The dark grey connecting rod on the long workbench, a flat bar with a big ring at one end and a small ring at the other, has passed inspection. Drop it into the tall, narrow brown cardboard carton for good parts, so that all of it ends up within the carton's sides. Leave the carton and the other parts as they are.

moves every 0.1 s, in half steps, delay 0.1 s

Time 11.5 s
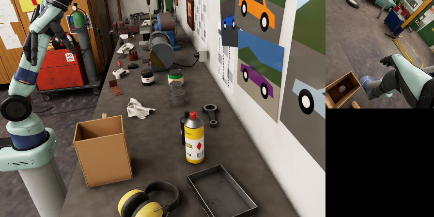C529 R413553435503600499417502445096t515488623i521606624m504606625r487607622l472604602e377541520

hold
Rm500498500
Ri498500500m500481499r500489501l500498501
Ri496500500m500456485r500458494l502476507
Ri495500500m502445462r502437467l506446496
Rm502460457r503450448l507440468
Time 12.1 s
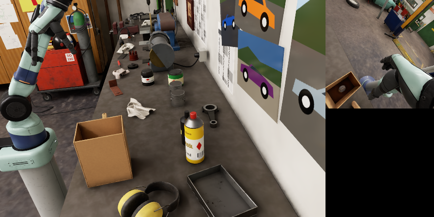C529 R413553435503600499417502445080t515488623i517606624m504560608r488561613l474575609e377541520

Ri498500500m502483470l505463455
Rl501490465
Rm500499494l500500486
Rt500501500i500499500m500500495r500501495l500501494
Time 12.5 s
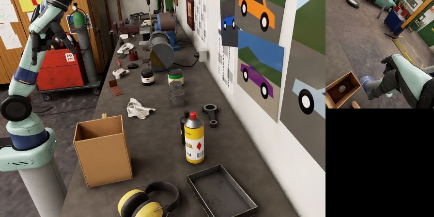C529 R413553435503600499417502445071t515488623i515605624m506543579r490539571l478538564e377541520

R508502504496498501500t500512501i500489501
R516504511492494503500t500515501i500487501
R534510520485488505500t500515501i500485501
R549516528481480506500t500513500i500486500
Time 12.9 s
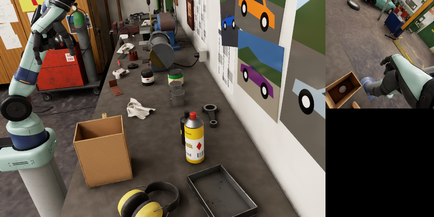C529 R415553437502600495419499442050t515502624i515591625m506543574r490540566l479539560e377542523

R564524535477474506500t500505500i500494500
R573528541476468504500t500515499i500486499m500500498r500500498l500500498
R578534546474464504500t500504500i500495500m500501500r500500499l501500500
R578536546477462506500t501514499i501486499m500500498r500501498l500500498
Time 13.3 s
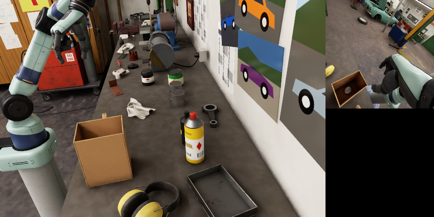C529 R428558443501598481431487429030t515516624i515577625m506544573r490540565l479539559e377546533

R578540546477460508500t500497500i500505500m500500501r500500501l500500501
R578540544480460509500
R575544542480460511500
R575544541480460511500
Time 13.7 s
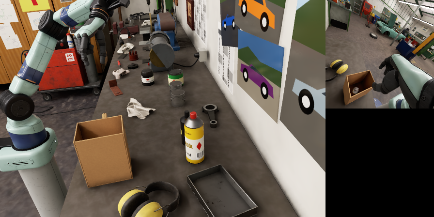C529 R442565450502595469451473417034t515514624i515581625m506543574r490540566l479539559e375550542

R573546541483460512500
R573548541484458514500
R572548539484460514500
R575550541484460516500
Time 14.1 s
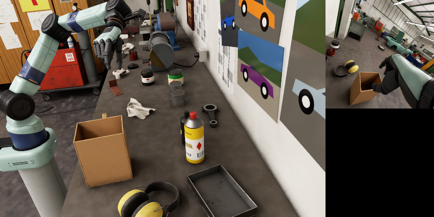C529 R455573457503591459476461411035t515513624i515581625m506544574r490540566l479539560e375555549

R574552539485460518500
R575554541487460519500
R575558541487460519500
R577558540489460518500
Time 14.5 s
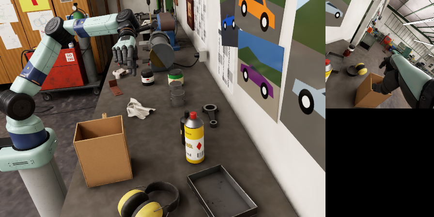C529 R468583463503588453502452412035t515513624i515581625m506544574r490540566l479539560e376559552

R577560540490460520500
R577560540492462522500
R577562540493462523500
R577562540495462523500
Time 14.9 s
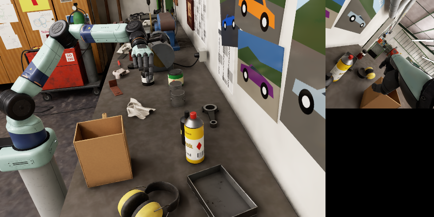C529 R480592470503586449526450418035t515513624i515581625m506544574r490540566l479539560e379562553

R573562537497460522500
R574562539497460522500
R573562535497460524500
R571562537499460523500
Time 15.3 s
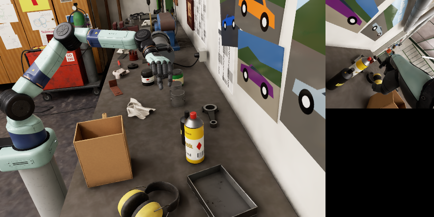C529 R493603476503585447552454428035t515513624i515581625m506544574r490540566l479539560e383565552

R570562534499462523500
R569562536499462523500
R570564534499460523500
R568564534499460523500
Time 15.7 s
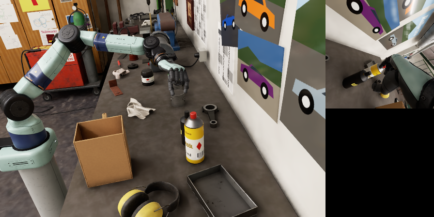C529 R506614483502585447574463443035t515513624i515581625m506544574r490540566l479539560e389567547

R568564534499460523500
R569566536499460523500
R571568535499460522500
R573570535499460522500
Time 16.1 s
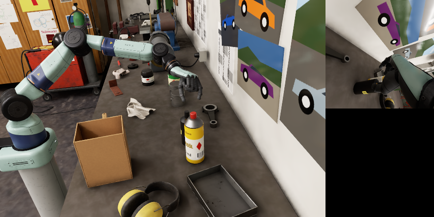C529 R520628490502584447591476467035t515513624i515581625m506544574r490540566l479539560e399571538

R575572536501462521500
R575576536500464519500
R571574535499470515500
R566570533499478511500
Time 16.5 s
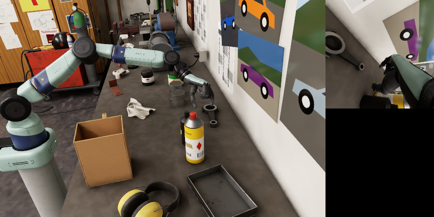C529 R533641496504584446599488488035t515513624i515581625m506544574r490540566l479539560e410581529

R553558527500486506500
R537542517501492504500
R523524511
hold
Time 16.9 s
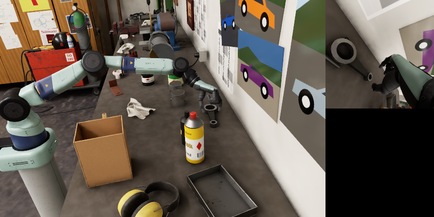C529 R541649500504584447599491494035t515513624i515581625m506544574r490540566l479539560e416593523

hold
R500502500
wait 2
R500502500t500502500i500499500
R498512501t500506500i500495500
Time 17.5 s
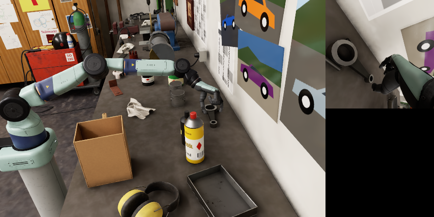C529 R542649500505585447599491494035t515513624i515581625m506544574r490540566l479539560e417594523

R496526501
R497542503i500495500
R499550503t500503500i500496500
R498548501t500503500i500496500
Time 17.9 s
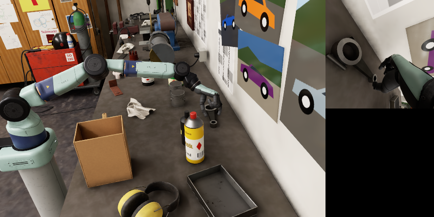C529 R541656501504585447599491494026t515519624i515575625m506544574r490540566l479539560e417596524

R498540501t500503500i500496500
R500528500t500503500i500497500
R500518500t500504500i500496500
Ri499497500
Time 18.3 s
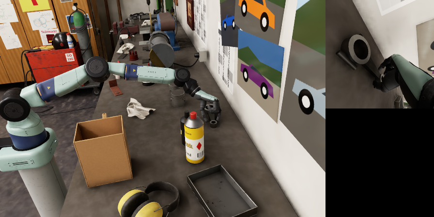C529 R541661501505585447599491494021t515522624i516572625m506543574r490540566l479539560e417598525

Rt499504500i499497500
Rt500504500i500497500
Rt500504500i500496500
Rt500504500i500496500
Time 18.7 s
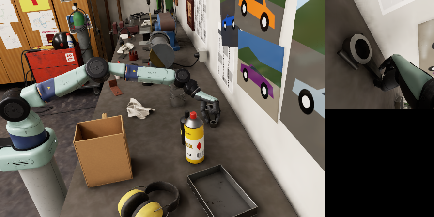C529 R541662501505585447599491494014t515527624i515568625m506543574r490540566l479539560e417599525

Rt500504500i500496500
Rt500504500i500496500
Rt500503500i500496500
Rt500504500i499500500
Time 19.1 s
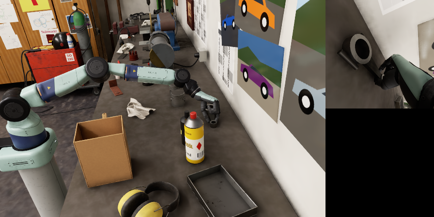C529 R541662501505585447599491495007t515532624i515564626m506543574r490540566l479539560e417599525

Rt500504500i500501500
Rt499500500i500498500
R500498500498498501500t501510497i502487497m500500499r500500499l500500499
R503486501496498501500t502521492i504477492m500500497r500500497l501500497
R506468504492496503500t503528487i505471487
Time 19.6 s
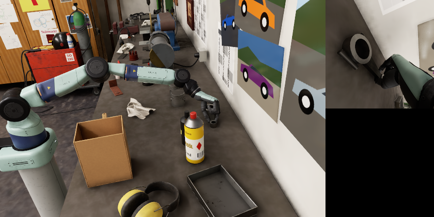C529 R541662501505584446600491495004t515534624i515562626m506544573r490540565l478539559e417599525

R510442511487492504500m500500497r500500497l501501497
R514426516483488506500t502528488i504472487m500500497r500500497l501500498
R516414524479482507500i504471487m500500497r500500497l500500498
R520410527477478508500m500500497r500500497l500500498
